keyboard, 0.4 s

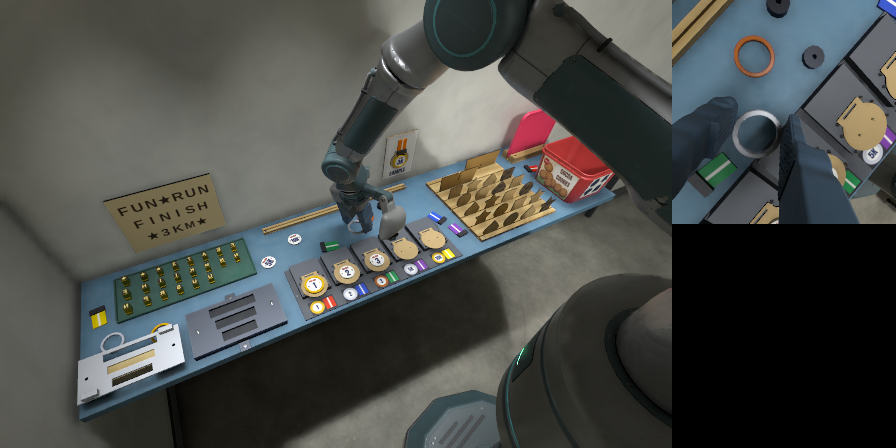R 78 677 626, 25 96 15, 77 -10 -63, 44. Base. Camera 733, 0 73 68, 100 0 0

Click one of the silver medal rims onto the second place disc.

> a23 r1 s92 e12 x6
